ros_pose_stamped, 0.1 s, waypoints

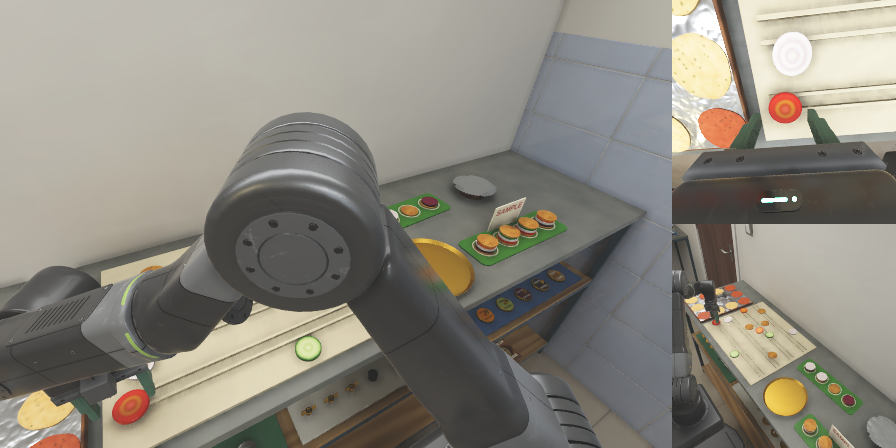R 424 468 54, 0 0 -100, -1 -100 0, 66. Base. Camera 44 319 601, 69 -41 -60, -49 -87 3
pose: {position: {x: 0.4240, y: 0.4683, z: 0.0539}, orientation: {x: 1.000, y: -0.003, z: -0.001, w: 0.001}}
gripper: {position: 0.0665}
base: {forward: 0.0000, left: 0.0000, turn_left: 0.000}

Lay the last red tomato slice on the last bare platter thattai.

pose: {position: {x: 0.4242, y: 0.4679, z: 0.0539}, orientation: {x: 1.000, y: -0.002, z: 0.006, w: 0.001}}
base: {forward: 0.0001, left: -0.0002, turn_left: 0.000}
